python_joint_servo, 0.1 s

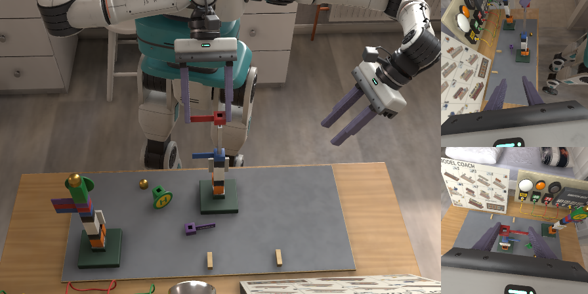R joints 98 -8 -80 101 59 -98 88, 426 156 344, 62 19 -76, 29 -96 0, 77. L joints 119 106 -102 107 116 -88 -55, 354 429 292, 28 -50 -82, -87 -50 0, 44. Torso joints 387. Base. Camera 1122 341 1148, -61 -14 -78, -23 97 1
right.servo_j([1.719, -0.141, -1.388, 1.758, 1.037, -1.706, 1.530])
right.gripper.move(0.077)
left.servo_j([2.075, 1.848, -1.778, 1.868, 2.032, -1.536, -0.953])
left.gripper.move(0.044)
torso.move(0.387)
base.move(0.000, 0.000, 0.000)

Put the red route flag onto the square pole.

right.servo_j([1.710, -0.140, -1.397, 1.763, 1.028, -1.702, 1.536])
right.gripper.move(0.068)
